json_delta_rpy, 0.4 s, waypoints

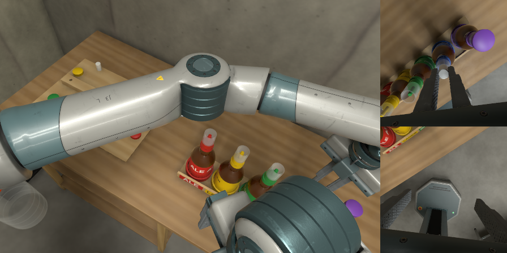R 442 -5 387, 0 0 -100, 0 -100 0, 128. L 772 65 271, 0 0 -100, 16 -99 0, 19. Base. Camera 334 -5 848, 28 48 -83, 92 -37 10

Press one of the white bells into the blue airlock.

{"right": {"position": {"x": -0.1, "y": 0.2, "z": 0.0}}, "left": {"position": {"x": 0.1, "y": 0.1, "z": -9.7}, "rotation": {"roll": -0.1, "pitch": -0.1, "yaw": 0.0}, "grip": 0.00}, "base": {"forward": -0.2, "left": 0.0, "turn_left": 0.0}}
